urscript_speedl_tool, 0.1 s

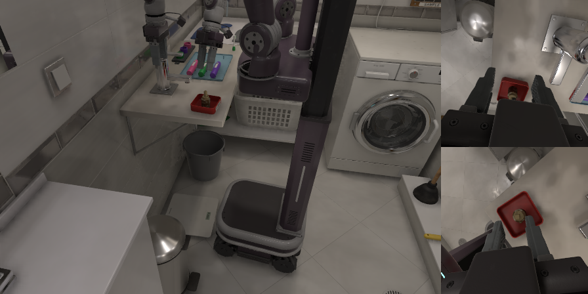R -54 465 1083, -17 91 -39, -77 12 62, 34. L -217 434 1082, -1 100 -1, 22 1 98, 58. Base. Camera 1491, 0 62 79, 100 -1 0

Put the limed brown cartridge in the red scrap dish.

halt
